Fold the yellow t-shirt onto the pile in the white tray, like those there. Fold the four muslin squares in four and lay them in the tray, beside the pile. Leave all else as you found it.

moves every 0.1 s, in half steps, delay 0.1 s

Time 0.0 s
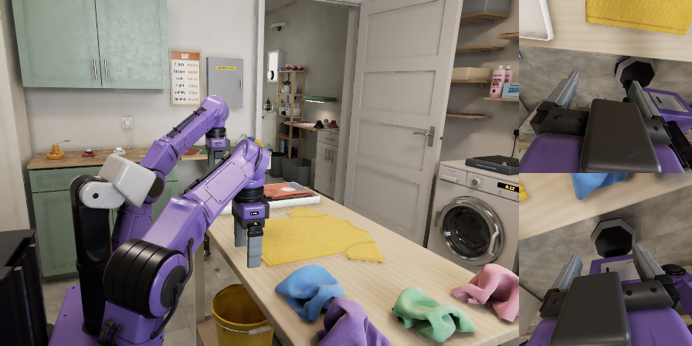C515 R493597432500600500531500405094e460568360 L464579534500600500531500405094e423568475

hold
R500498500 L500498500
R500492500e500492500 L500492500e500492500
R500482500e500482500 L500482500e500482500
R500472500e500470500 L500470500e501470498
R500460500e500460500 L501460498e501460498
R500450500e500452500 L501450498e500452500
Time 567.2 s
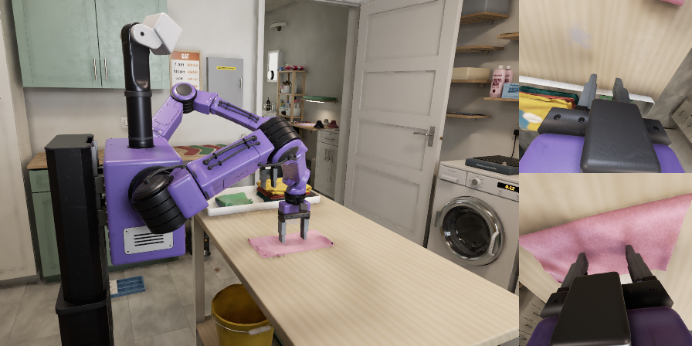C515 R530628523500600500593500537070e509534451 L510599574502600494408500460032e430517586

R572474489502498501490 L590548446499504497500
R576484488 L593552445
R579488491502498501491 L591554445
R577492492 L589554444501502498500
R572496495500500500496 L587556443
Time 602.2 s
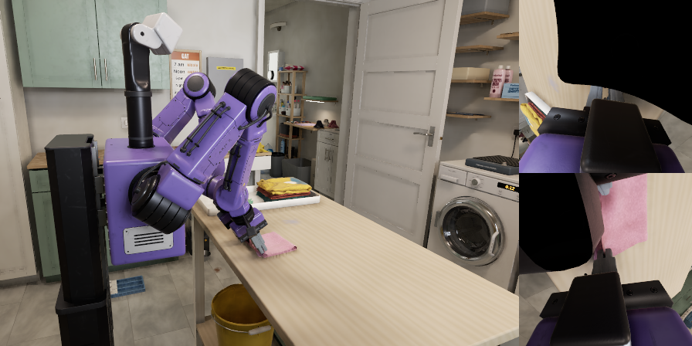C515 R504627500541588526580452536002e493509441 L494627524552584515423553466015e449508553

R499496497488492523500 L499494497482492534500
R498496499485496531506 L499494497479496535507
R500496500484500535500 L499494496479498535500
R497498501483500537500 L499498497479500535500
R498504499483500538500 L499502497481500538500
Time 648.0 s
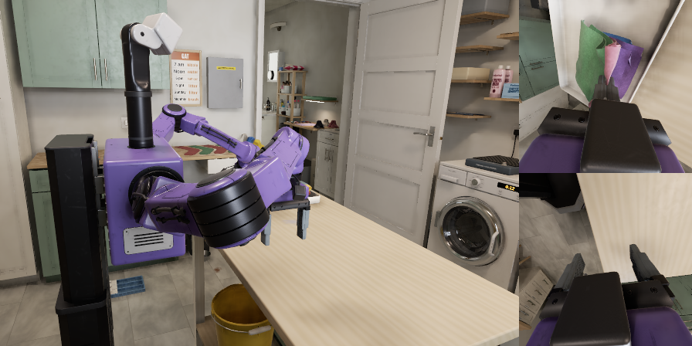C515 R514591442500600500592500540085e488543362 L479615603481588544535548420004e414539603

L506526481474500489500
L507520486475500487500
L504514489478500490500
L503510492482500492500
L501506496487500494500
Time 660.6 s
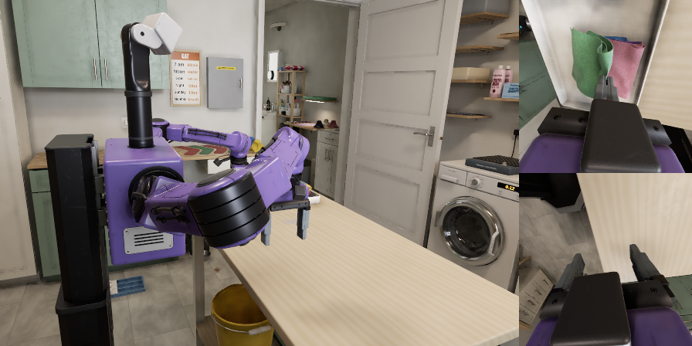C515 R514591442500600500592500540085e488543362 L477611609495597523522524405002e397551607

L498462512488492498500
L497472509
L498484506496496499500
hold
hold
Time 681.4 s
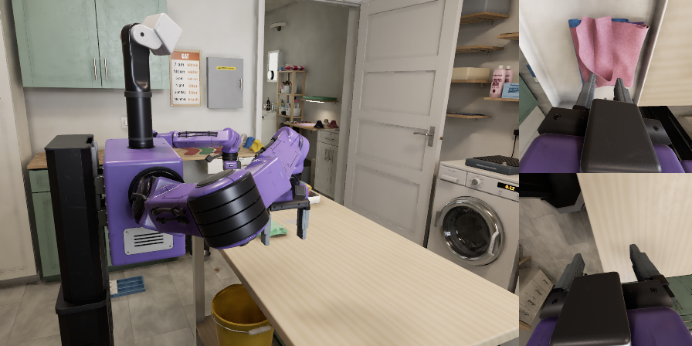C515 R514591442500600500592500540085e488543362 L469613610500600500518500402036e386562606

hold
hold
hold
L499504497499494502500
L499510496499488502496
L503516492499478502500
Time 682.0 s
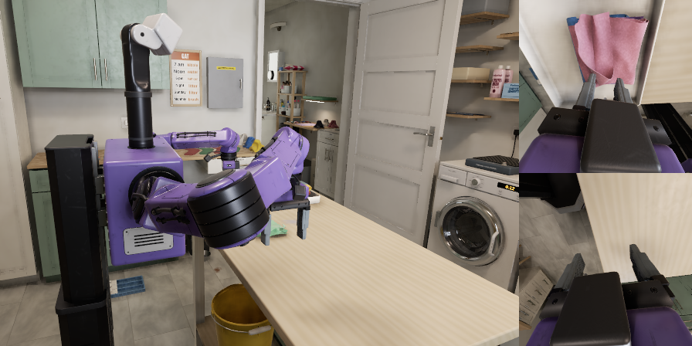C515 R514591442500600500592500540085e488543362 L468613610500600500516500401036e385563605

L503522491500470500494
L503524491500466500500
L503526491502464501500
L503526492502464501500
L502530494500468500500
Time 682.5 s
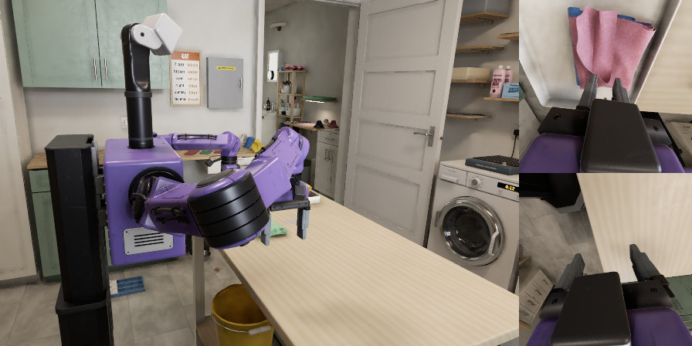C515 R514591442500600500592500540085e488543362 L469617608500600500534500406030e385563606

L501536498500476500500
L500540500500488500497
L499536502
L497530501
L499518502
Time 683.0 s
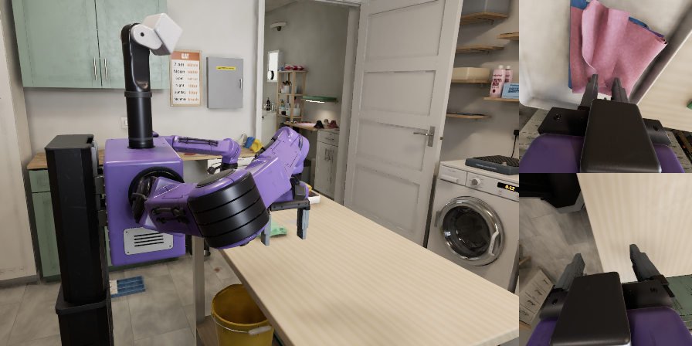C515 R514591442500600500592500540085e488543362 L469624608499600500548501412027e386563606

hold
L500504500
hold
hold
hold
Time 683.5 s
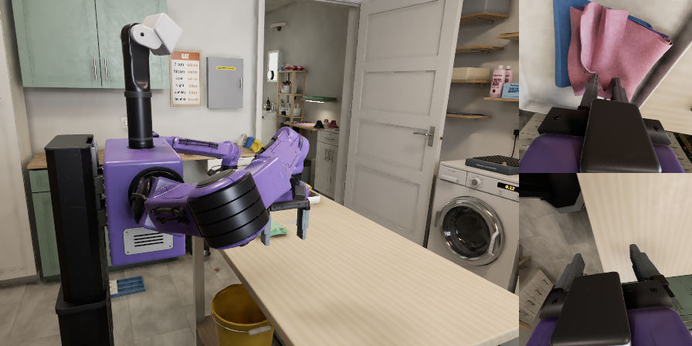C515 R514591441500600500592500540085e488543362 L469626608499600501548501412027e386563606

hold
L500500500498500499496
L501498498498500499490
hold
L503498497500500500496
hold
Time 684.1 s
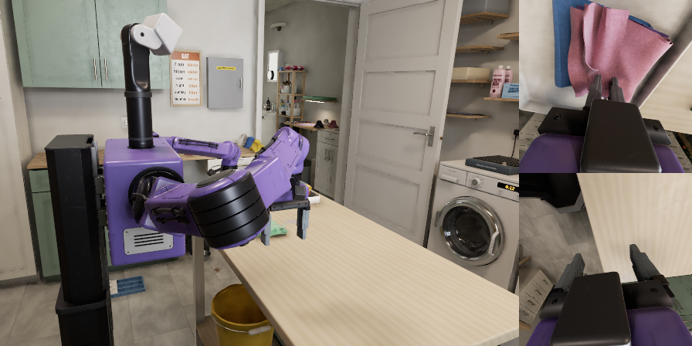C515 R514591442500600500592500540085e488543362 L469626608499600500548500412017e386563606

L504498495500500500493
L502498494500500500493
L502500494
hold
hold
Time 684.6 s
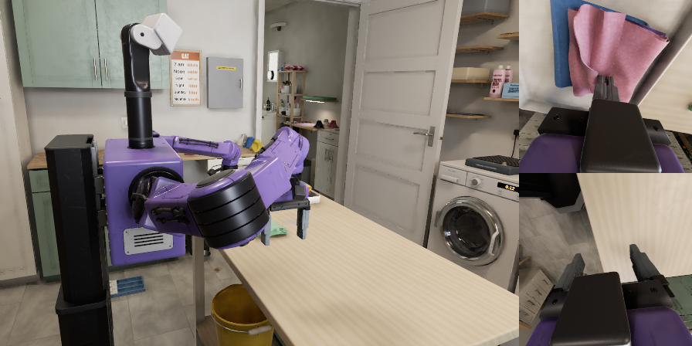C515 R514591442500600500592500540085e488543362 L470626607499600500547501412004e387562606

L501502498
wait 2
L500498500
L497486501
L492470504
L487462508495500496500
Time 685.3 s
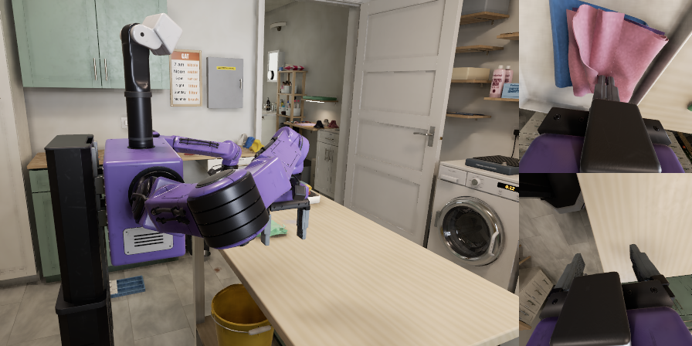C515 R514591442500600500592500540085e488543362 L470625607499600500547501412004e387562606

L480462514490500492495
L475468517484498490500
L474472521484498492500
L482482517
L490490509494500498500
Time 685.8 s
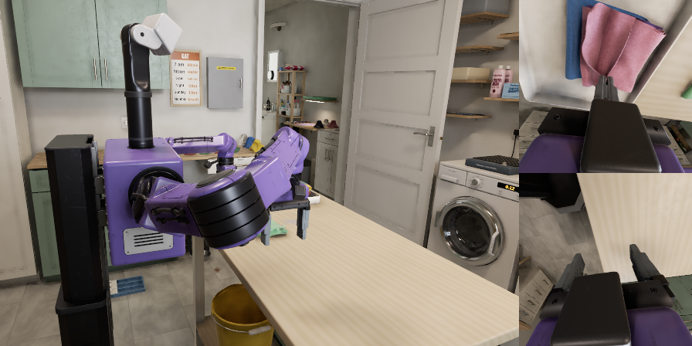C515 R514591442500600500592500540085e488543362 L465618610504600492548491413002e380570604

hold
hold
hold
hold
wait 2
L492498504494498498500
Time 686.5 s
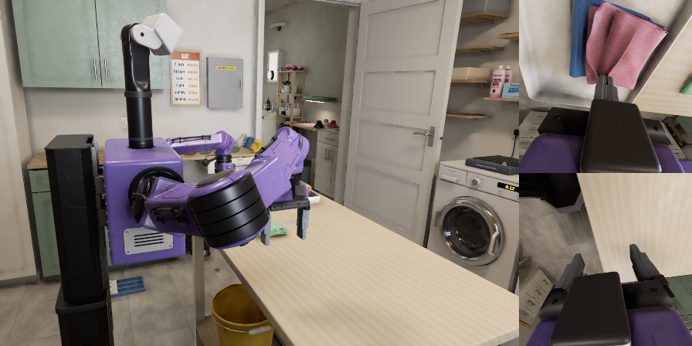C515 R514591442500600500592500540085e488543362 L465617610505599491548490413002e380571603

L486494510489496496500
L477494518477494492500e479522488
L471498524470492490500
L471508524464490488500
L474516521464490488500
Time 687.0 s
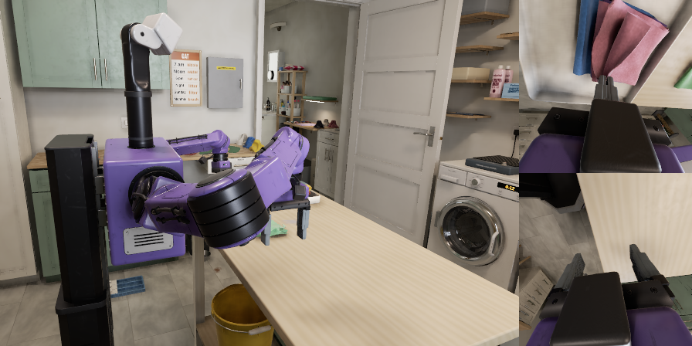C515 R514591442500600500592500540085e488543362 L461617614511597476551474418002e376575601

L482524515466492488500
L488526511472496490500
L494526506477498492500
L497522503484498492500
hold
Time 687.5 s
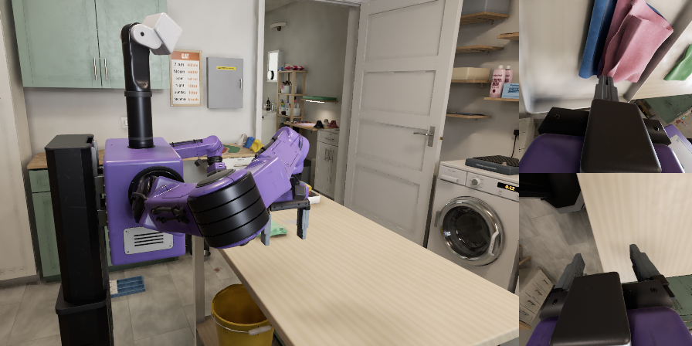C515 R514591442500600500592500540085e488543362 L458621616518589459551456426002e374578600

L500508500
L500502500498500499500
hold
hold
hold
L499504504500500500514
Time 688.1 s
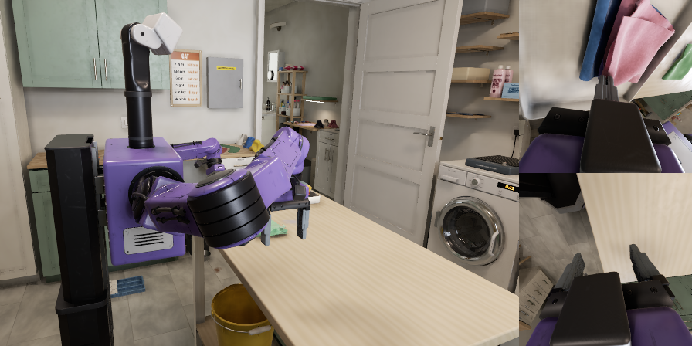C515 R514591442500600500592500540085e488543362 L458622616519588457551454427002e374579600

L496506507500500500519
L494506513
L492504516502500501500
L491502520504500501500
L491500520506500502503
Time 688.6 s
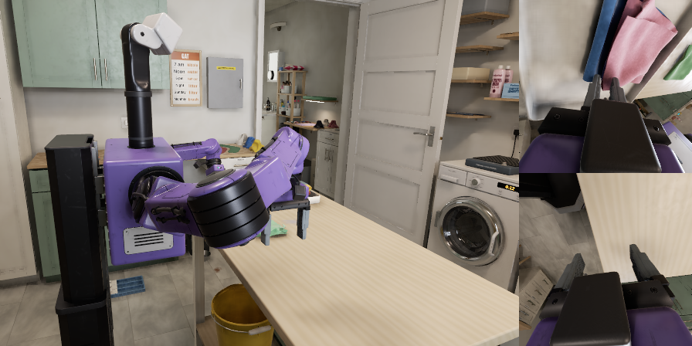C515 R514591442500600499592500540085e488543362 L457623618519588457551454427021e374579600

L491498520507500504500
L491496520507500504500
L494492519511502504500
L496486518513502505504
L503474516521504507500
